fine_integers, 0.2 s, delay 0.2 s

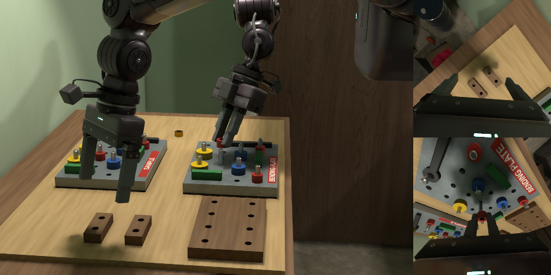R 401 18 95, 32 32 -89, -71 70 0, 20. L 567 331 120, 16 17 -97, 70 -71 0, 110. Base. Camera 297 1242 523, 11 -94 -33, -99 -11 0
40061,1772,9489,-10373,24911,2459,2039,56710,33118,11974,-28029,-11525,-3305,11000,0,0,0

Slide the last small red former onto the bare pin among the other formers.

40215,1729,9266,-10373,24917,2458,0,56711,33122,11974,-28025,-11525,-3309,11000,-1,8,2
